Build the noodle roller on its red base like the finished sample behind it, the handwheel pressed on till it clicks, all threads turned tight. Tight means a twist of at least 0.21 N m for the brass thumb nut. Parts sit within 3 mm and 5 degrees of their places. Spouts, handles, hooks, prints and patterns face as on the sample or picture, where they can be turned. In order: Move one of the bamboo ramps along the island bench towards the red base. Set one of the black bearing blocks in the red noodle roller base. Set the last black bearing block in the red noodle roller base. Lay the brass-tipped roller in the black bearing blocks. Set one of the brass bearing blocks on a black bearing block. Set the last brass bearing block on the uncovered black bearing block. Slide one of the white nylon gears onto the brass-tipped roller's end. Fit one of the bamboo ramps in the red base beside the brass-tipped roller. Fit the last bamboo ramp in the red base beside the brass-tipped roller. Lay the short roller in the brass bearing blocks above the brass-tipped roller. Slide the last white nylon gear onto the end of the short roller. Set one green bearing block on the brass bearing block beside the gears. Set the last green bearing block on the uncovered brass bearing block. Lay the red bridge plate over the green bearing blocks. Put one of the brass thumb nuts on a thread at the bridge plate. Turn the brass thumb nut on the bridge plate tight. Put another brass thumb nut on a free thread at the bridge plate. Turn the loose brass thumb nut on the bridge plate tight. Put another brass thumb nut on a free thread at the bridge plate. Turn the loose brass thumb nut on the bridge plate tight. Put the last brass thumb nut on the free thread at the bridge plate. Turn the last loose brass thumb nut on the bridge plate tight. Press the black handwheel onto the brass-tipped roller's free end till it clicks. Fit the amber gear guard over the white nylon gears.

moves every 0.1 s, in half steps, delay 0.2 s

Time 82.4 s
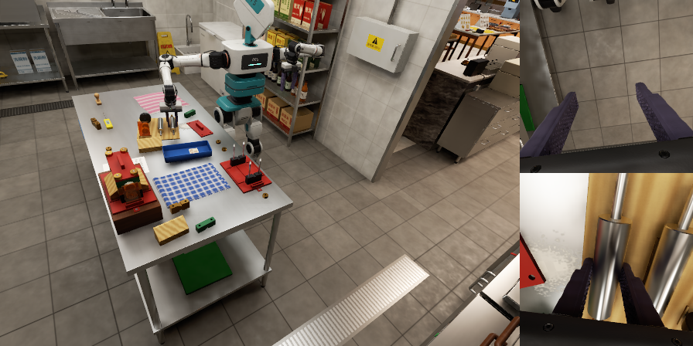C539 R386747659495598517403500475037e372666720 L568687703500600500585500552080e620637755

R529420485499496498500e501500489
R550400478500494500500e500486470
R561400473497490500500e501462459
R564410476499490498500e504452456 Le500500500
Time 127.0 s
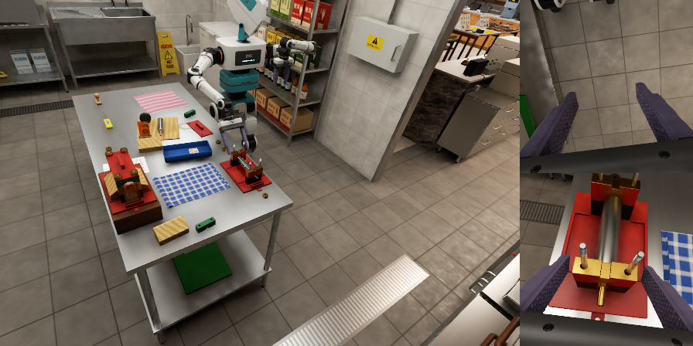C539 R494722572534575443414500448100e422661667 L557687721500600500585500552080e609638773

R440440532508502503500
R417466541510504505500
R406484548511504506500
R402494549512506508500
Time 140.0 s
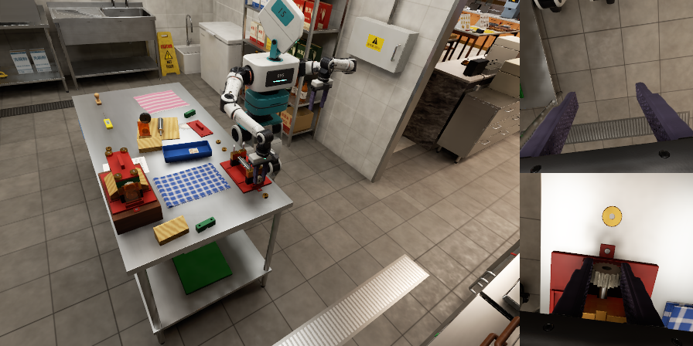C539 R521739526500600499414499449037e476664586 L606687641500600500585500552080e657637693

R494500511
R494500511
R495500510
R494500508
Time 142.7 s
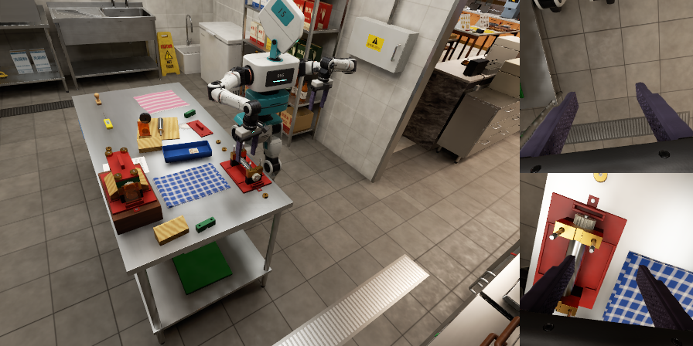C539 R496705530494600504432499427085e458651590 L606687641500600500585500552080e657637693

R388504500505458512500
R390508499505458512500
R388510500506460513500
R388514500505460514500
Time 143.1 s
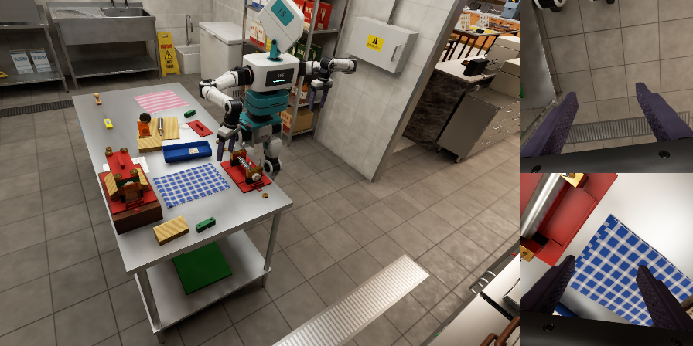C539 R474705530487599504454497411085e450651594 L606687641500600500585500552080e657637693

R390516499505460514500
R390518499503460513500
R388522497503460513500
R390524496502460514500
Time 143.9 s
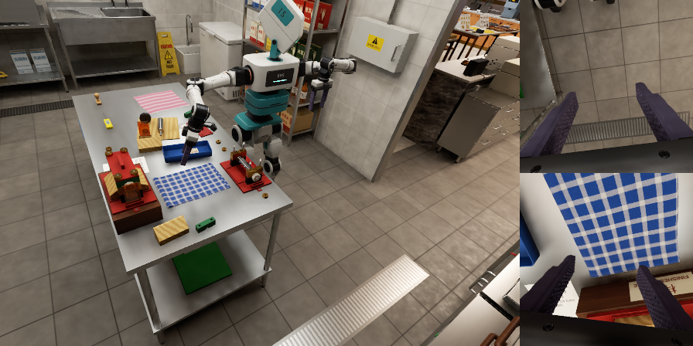C539 R422714529466594493519499402085e429656609 L606687641500600500585500552080e657637693

R397534495496462511500
R401534494495462510500
R418530495494468508500
R439524498495478507500
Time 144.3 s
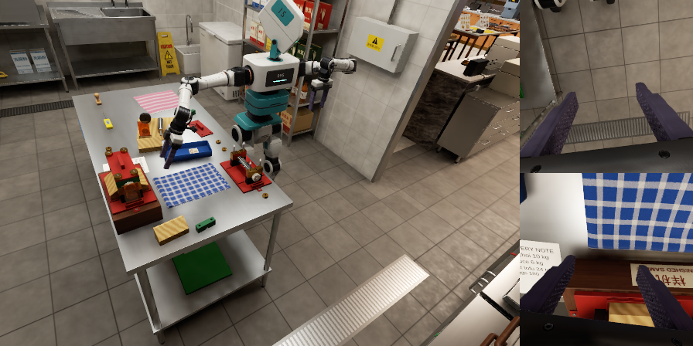C539 R399722528463591480547499412085e422658618 L606687641500600500585500552080e657637693

R469512498498488504500
hold
R500500500
R500500500
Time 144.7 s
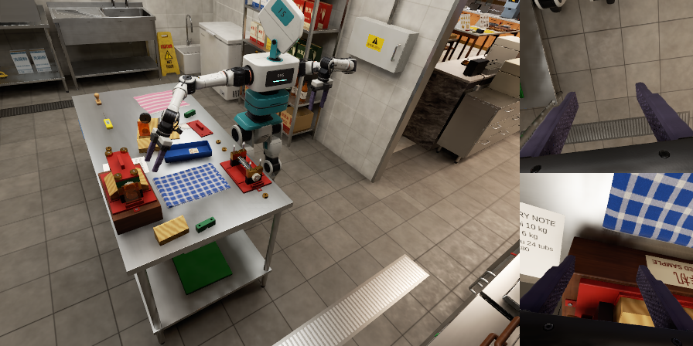C539 R388726527463589472559499419085e420658621 L606687641500600500585500552080e657637693

B501500500
B506500500
B515500500
B525500500
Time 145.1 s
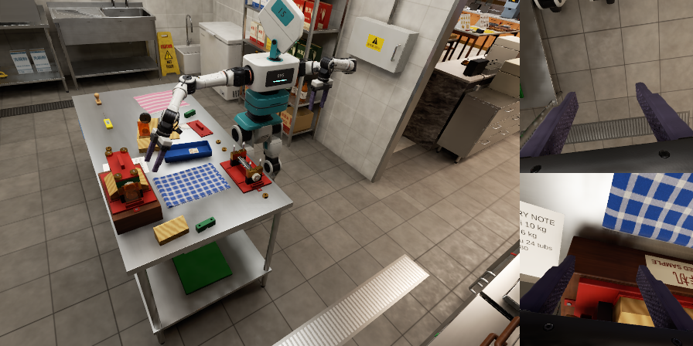C539 R388726527463589472559499419085e420658620 L606687641500600500585500552080e657637693

B536500501
B545500501
B552500500
B558500500
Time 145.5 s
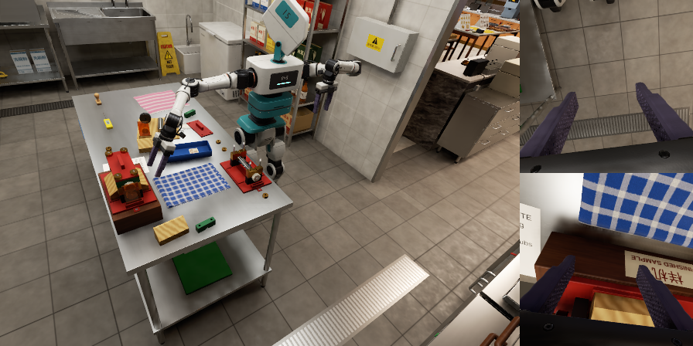C539 R395726516463589472559499419085e426658612 L612687630500600500585500552080e662637684

B562500501
B565500501
B566500501
B565500500
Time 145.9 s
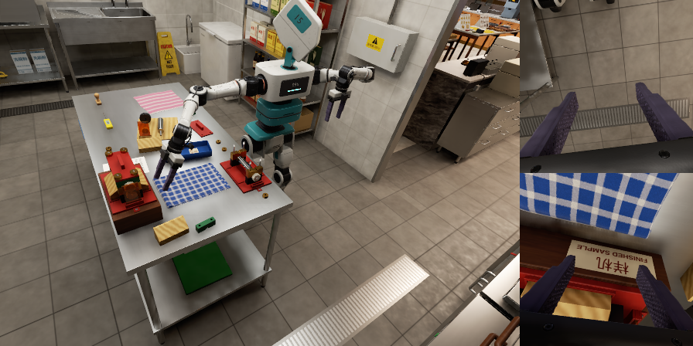C539 R411726490463589472559499419085e443658583 L628687604500600500585500553080e679637657

B562500500
B558500501
B552500501
B544500500
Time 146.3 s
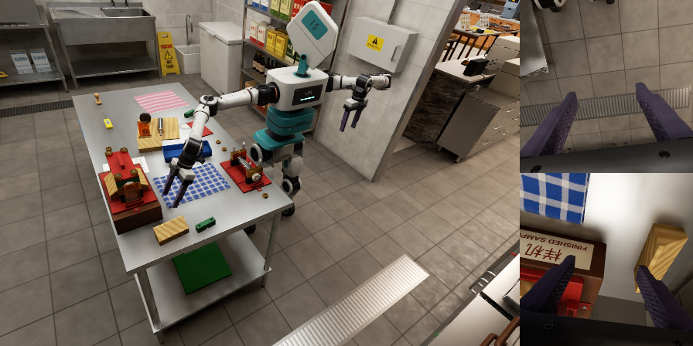C539 R424726469463589472559499419085e454658565 L641687583500600500585500553080e690637639

B536500500
B527500501
B517500501
hold
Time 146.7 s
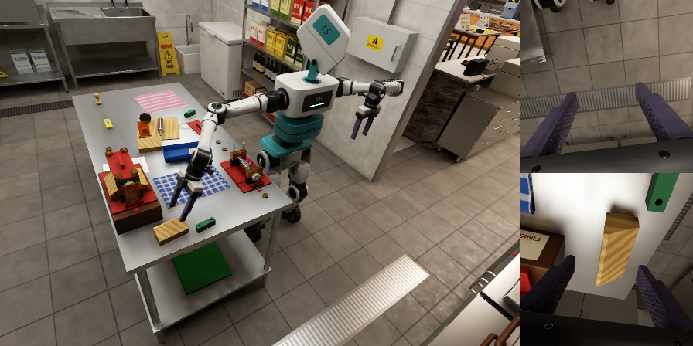C539 R434726452463589472559500420085e465658547 L651687567500600500585500553080e701637621

hold
hold
hold
hold
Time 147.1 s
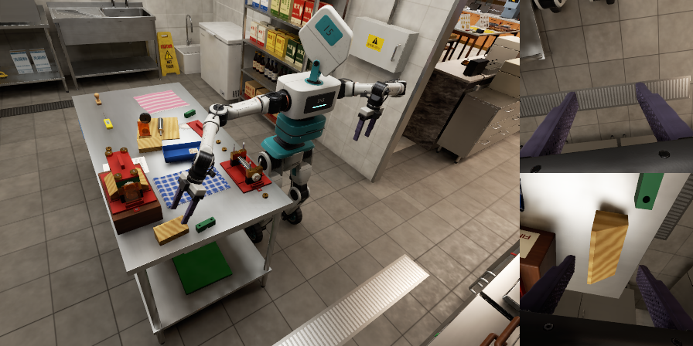C539 R435726450463589472559499420085e467658543 L652687566500600500585500553080e703637618

hold
hold
R493520495
R486542491
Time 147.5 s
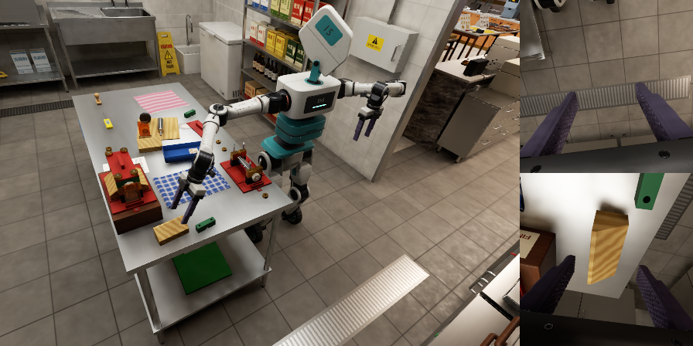C539 R435726450463589472560499420085e467658544 L652687565500600500585500553080e703637618

R484556488500502503500
R480558486
R480554486500500500500
R480546486
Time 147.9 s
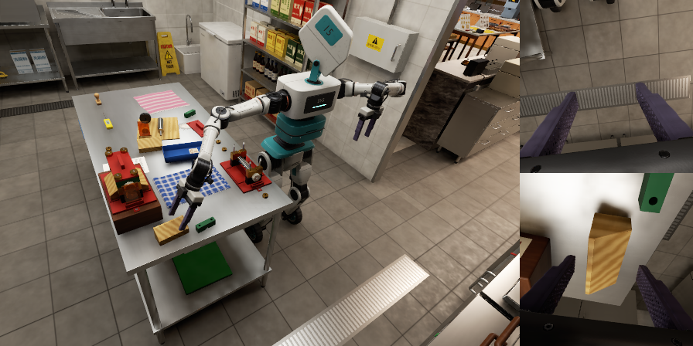C539 R432737447462588472559500419085e471660538 L653687565500600500585500553080e703637618

R484536488
R489526491
R495514497
R499504498
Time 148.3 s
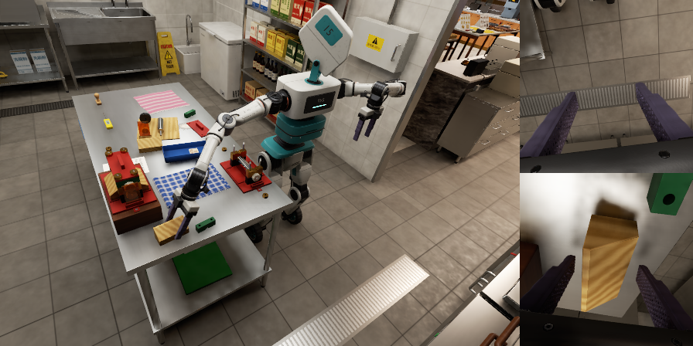C539 R428745445462588472559500419085e476663533 L653687565500600500585500553080e703637618

hold
R500500500500500500460
R500500500500500500460
R500500500500500500460
hold
R500500500500500500460
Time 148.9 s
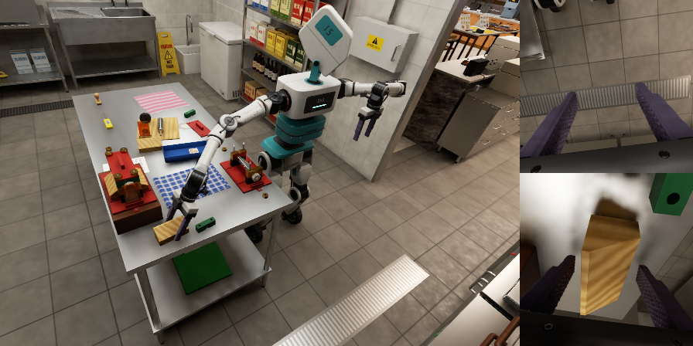C539 R428746445462588472559500419084e478664531 L653687565500600500585500553080e703637618

R500500500500500500460
R500500500500500500490
R500500500500500500490
R500500500500500500490
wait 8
R501500502
hold
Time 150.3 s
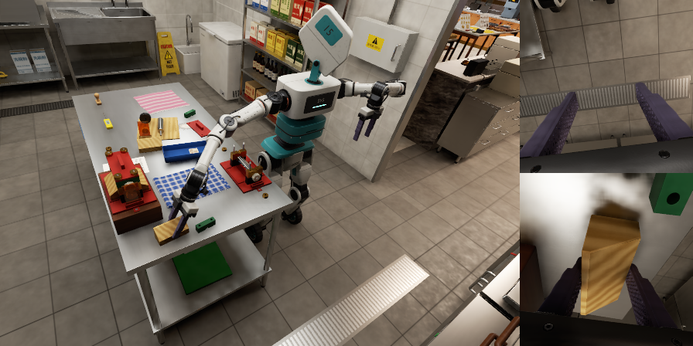C539 R428746445462588472559500419054e478664531 L653687565500600500585500553080e703637618

hold
hold
R504474499501498502500
R514444498501494502500
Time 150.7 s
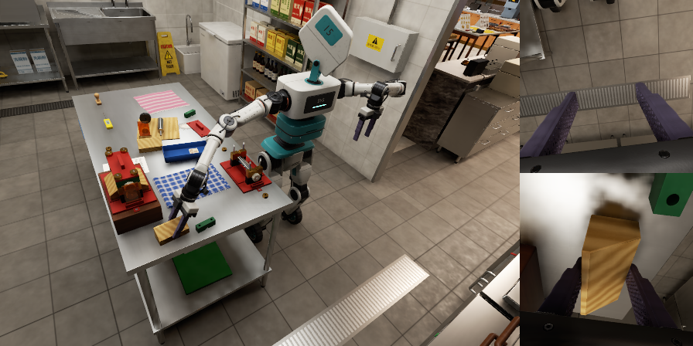C539 R428746445462588472559500419054e478664531 L653687565500600500585500553080e703637618

R534422494501486502500
R553412488503480503500
R563410484505476506500
R567412486505474506500
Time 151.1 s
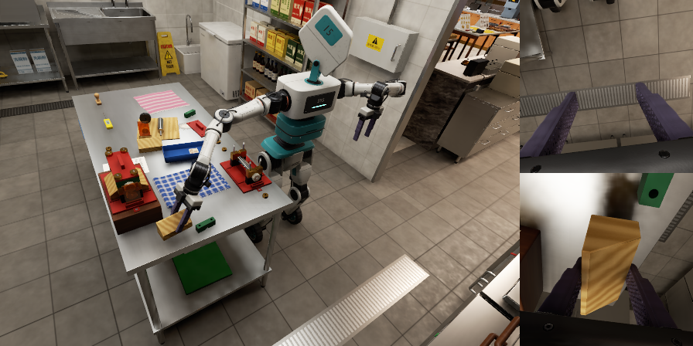C539 R435731443464588470567502425054e472659537 L652687565500600500585500553080e703637618

R574418488505474506500
R580424491505474506500
R588430491505472506500
R593438493505472506500
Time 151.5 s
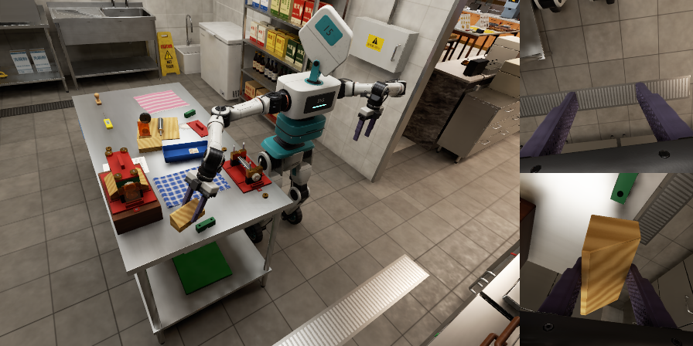C539 R451712441466588466580509440054e471657539 L652687565500600500585500553080e703637618

R598448496505470506500
R602456501504470507500
R606466502504470507500
R607474507504470507500
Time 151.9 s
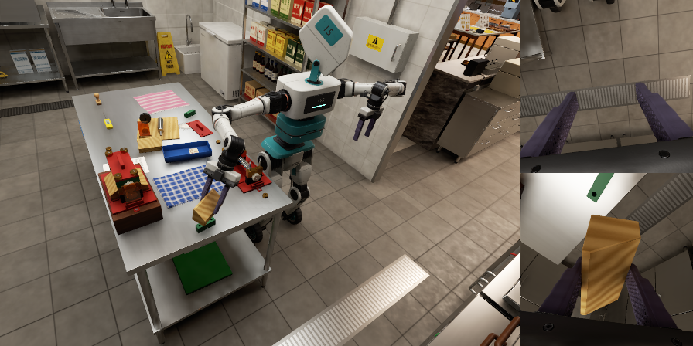C539 R473700440469587462590515460054e472656537 L652687565500600500585500553080e703637618

R610484513502470506500
R610492515501472507500e514490488
R608498520501472507500
R609500524501472507500
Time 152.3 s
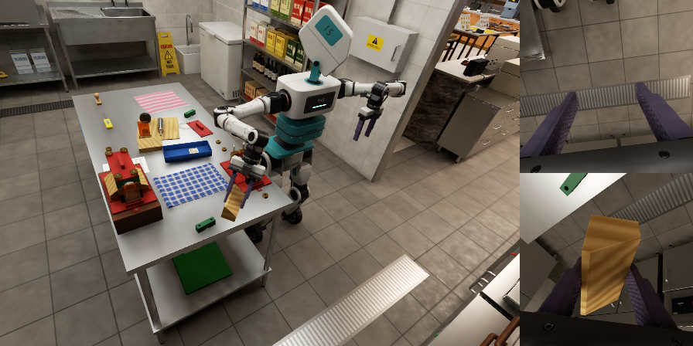C539 R497697443473586457596521482054e475655534 L652687565500600500585500553080e703637618

R607504528501472507500
R607504531501472507500
R604506536501474507500e526490478 Le498500501
R604506539501474507500
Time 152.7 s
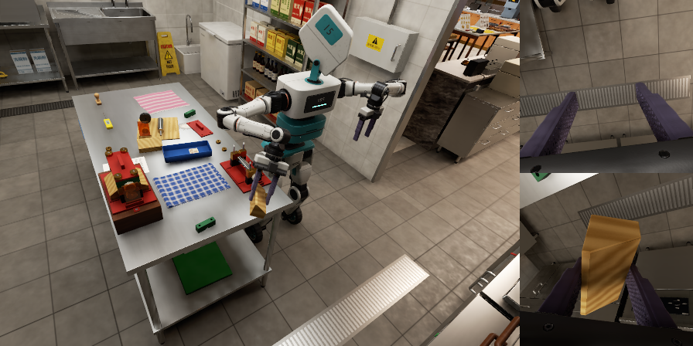C539 R521697449477585452596527503054e480654529 L653687565500600500585500553080e703637618

R601504542501472507500
R599508549500472506500
R597508553498472507500
R596508554498472507500
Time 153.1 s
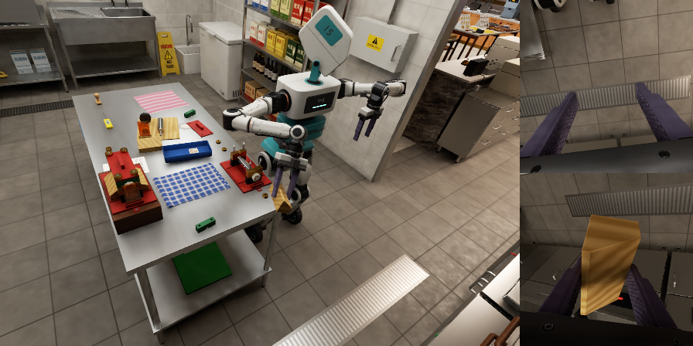C539 R543699459483583447592533522054e486652524 L653687565500600500585500553080e703637618

R593510560498470507500
R588510561498470507500
R572508554497476505500e538488480
R553506542498482504500e532488485
